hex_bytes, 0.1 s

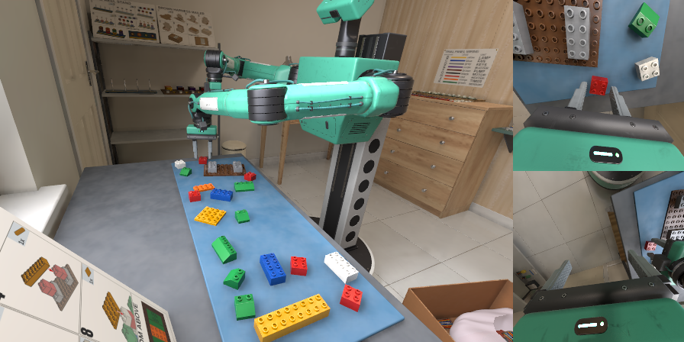R -177 209 1137, -1 100 1, 24 1 -97, 110. L -196 361 944, 0 100 0, -100 0 -7, 44. Base. Camera 401, 3 40 91, 100 -6 0

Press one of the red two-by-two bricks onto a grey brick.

8008008008008008000007FE80282C80080080098A800800800
